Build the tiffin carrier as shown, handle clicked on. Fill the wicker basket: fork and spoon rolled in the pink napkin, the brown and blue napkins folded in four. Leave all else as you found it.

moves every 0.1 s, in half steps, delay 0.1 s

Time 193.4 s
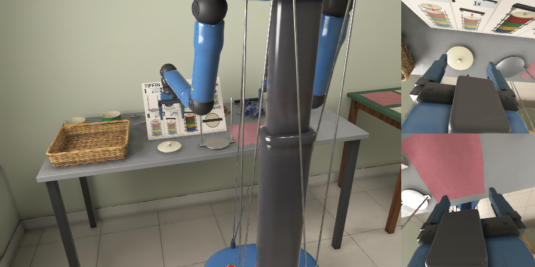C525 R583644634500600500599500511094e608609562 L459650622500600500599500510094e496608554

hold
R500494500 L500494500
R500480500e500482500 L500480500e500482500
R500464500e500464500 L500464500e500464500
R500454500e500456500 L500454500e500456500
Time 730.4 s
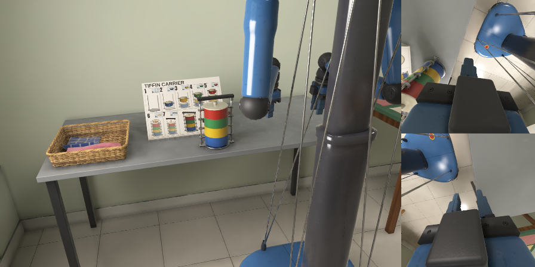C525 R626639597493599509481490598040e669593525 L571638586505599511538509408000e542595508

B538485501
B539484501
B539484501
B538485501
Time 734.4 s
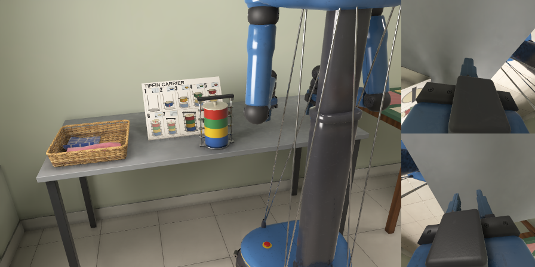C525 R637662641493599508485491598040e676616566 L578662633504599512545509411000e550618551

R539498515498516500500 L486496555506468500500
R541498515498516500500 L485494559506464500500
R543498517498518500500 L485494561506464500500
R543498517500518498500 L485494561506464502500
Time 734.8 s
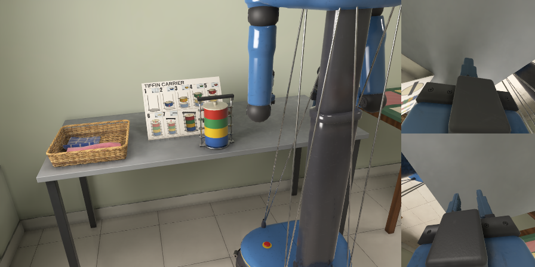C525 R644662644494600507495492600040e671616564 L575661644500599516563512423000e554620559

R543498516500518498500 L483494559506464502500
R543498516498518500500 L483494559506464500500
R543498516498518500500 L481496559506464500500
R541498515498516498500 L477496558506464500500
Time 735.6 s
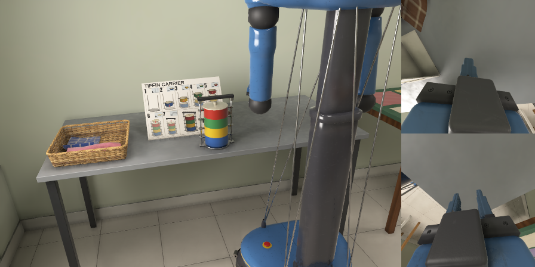C525 R663661651496600506522495598040e662618569 L565660672488597520595517473000e559620581

R508500503500502500500 L455502559504464500500
L453504558504464500500
L453506556502464500500
L453508554502466500500
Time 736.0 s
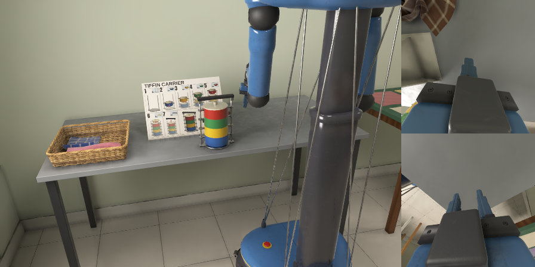C525 R664661652496600506523495597040e661618570 L554661685483597518598517499000e559617594

L454514552502472500500
L454522552502478500500
L452530550
L452534546
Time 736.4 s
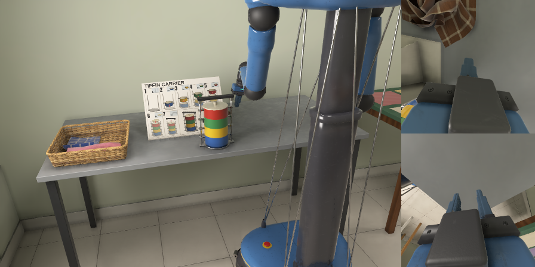C525 R664661652496600506523495597040e661618570 L544665697480597515597517519000e557613607

L457534539
L463532531
L472524524
L481516516
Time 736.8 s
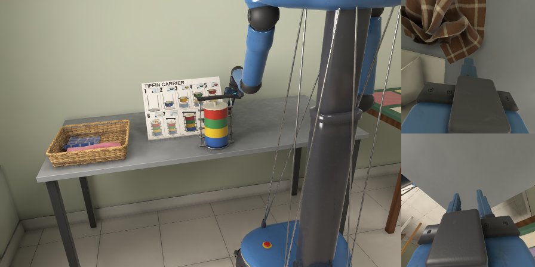C525 R664661652496600506523495597040e661618570 L535672705480597515597517519000e554608616

L491508507
hold
hold
L492516503
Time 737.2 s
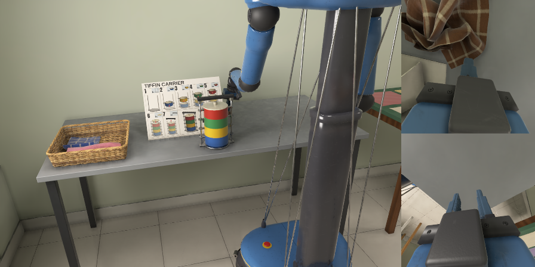C525 R664661652496600506523495597040e661618570 L533674706480597515597517519000e552606619

L485532509
L485532509
L489524507
L496518502
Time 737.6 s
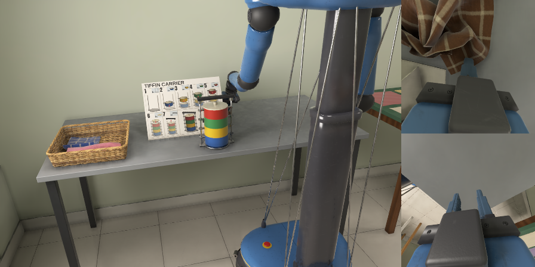C525 R664661652496600506523495597040e661618570 L531679708480597515597517519000e551604621

L500512500
hold
hold
L500508500
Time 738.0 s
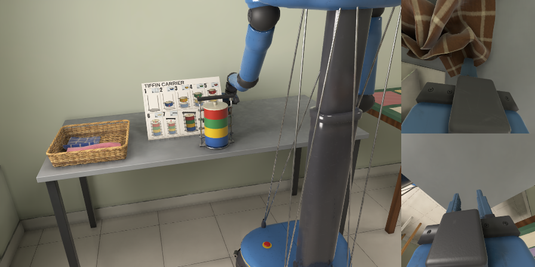C525 R664661651496600507523495597040e661618570 L530681708480597516597517519000e551603623

hold
hold
L512508501
L526508502
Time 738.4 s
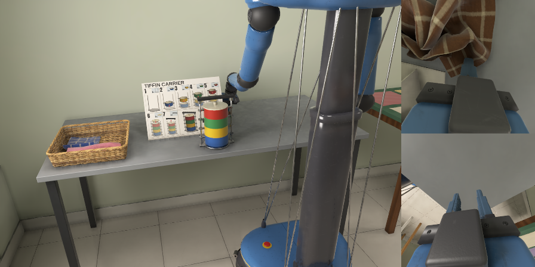C525 R664661651496600507523495597040e661618570 L530681708480597515597517519000e551603623

L542508505
L552508508
L559508509
L563508509
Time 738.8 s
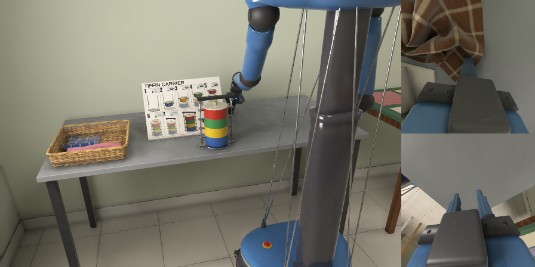C525 R664661652496600507523495597040e661618570 L539681710480597516597517519000e554602624

L565508509
L563508511
L563508511
L563508509
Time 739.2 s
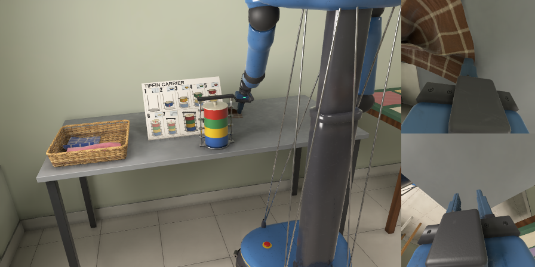C525 R664661651496600507523495597040e661618570 L553681713480597516597517519000e560600628

L559508509500498500500
L552508506
L540508503
L526508502
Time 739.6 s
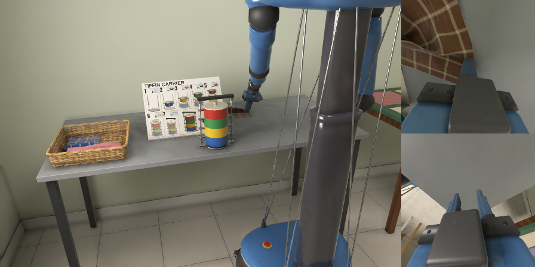C525 R664661651496600507523495597040e661618570 L563681715479597516596518520000e566595633

L514508501
hold
hold
hold
L512506499502500494500
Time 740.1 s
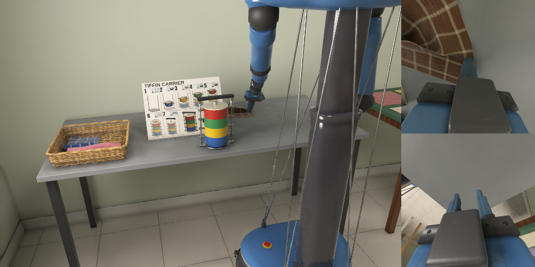C525 R664661651496600507523495597040e661618570 L567681716479597516596518520000e567593634

L526506502505502490500
L540506503509502487500
L550506506511500483500
L556506504514500481500
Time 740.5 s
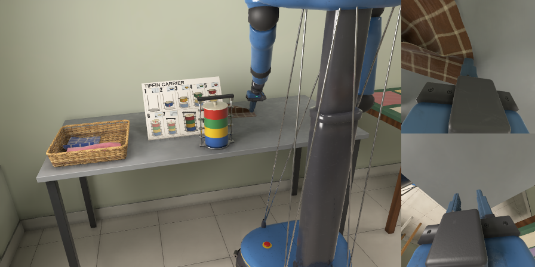C525 R664661652496600506523495597040e661618570 L572681717485597520597511519000e568595632

L562504505514500479500
L564504503512500479500
L566504501511500483500
L569504496509500485500
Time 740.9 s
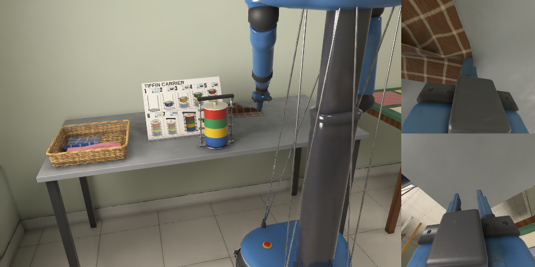C525 R664661652496600506523495597040e661618570 L584681718499596529598495520000e569599627

L571504490507500485500
L572504484503500486500
L570504478499500490500
L571506472497502492500
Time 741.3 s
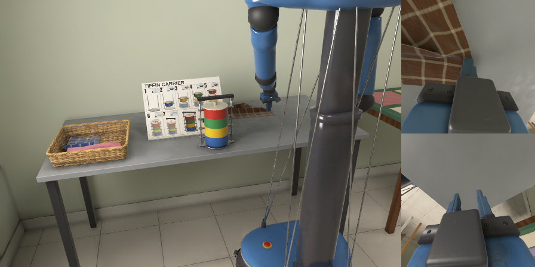C525 R664661652496600506523495597040e661618570 L599681717509594534597483520000e573601624

L573506468497502492500
L571506462496500494500
L567506459496500494500
L562506459494502496500
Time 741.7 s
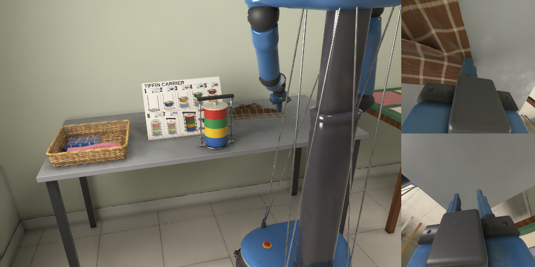C525 R664661652496600506523495597040e661618570 L612681712514593533596479519000e577602621

L555506462494502498500
L545506469
L530506478496500500500
L515506487
